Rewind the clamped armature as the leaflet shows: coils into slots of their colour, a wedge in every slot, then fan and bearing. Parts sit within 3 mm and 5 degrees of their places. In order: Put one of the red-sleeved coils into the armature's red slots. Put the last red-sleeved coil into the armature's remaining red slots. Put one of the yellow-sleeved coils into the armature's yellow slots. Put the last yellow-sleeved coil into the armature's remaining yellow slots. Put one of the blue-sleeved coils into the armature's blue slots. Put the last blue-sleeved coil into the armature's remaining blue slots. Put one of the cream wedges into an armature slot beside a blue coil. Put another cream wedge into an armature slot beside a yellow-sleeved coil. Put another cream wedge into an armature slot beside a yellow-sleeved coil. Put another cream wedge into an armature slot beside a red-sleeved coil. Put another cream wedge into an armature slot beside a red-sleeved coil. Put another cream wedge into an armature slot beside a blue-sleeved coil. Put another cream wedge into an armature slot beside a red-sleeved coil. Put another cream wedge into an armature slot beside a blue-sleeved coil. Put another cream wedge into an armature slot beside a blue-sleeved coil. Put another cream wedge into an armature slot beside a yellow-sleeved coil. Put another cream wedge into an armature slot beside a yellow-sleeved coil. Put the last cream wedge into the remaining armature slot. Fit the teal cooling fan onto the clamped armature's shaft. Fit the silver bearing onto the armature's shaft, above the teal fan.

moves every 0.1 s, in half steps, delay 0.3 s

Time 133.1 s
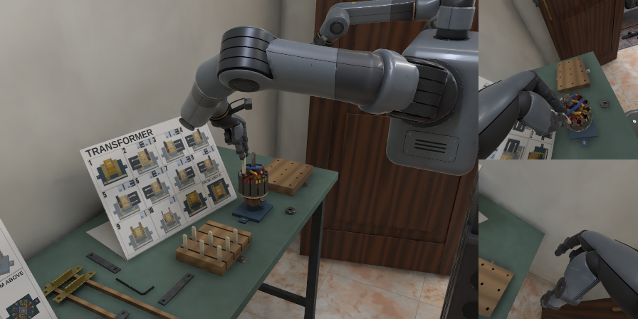C526 R550601614500600500418500557050t516501624i528591626m506544575r487540566e659541592 L502630523524597489483493402000t516466623i524451624m506455563r486457556e505544429

L503510503
L500510500
L499510498
L499512498
L500512500
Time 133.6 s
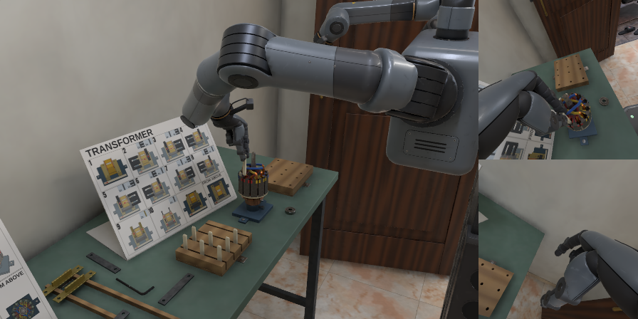C526 R551601614500600500418500557050t516501624i528591626m506544575r487540566e659541592 L502631524521597485480489403000t516466623i524451624m506455563r486457556e505544433

L501510502
L502512499
L500498500
hold
hold
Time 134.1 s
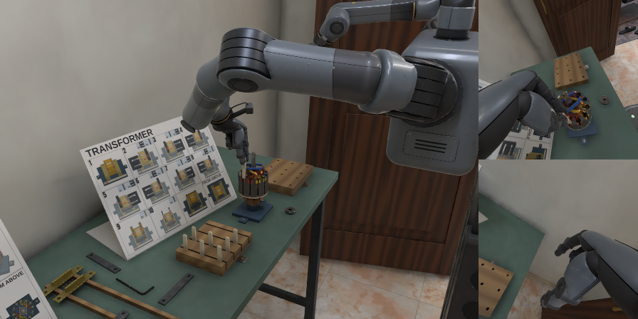C526 R551601614500600500418500557050t516501624i528591626m506544575r487540566e659541592 L502634524521597485481489402000t516466623i524451624m506455563r486457556e504546433

hold
hold
hold
L499494498
L501488497
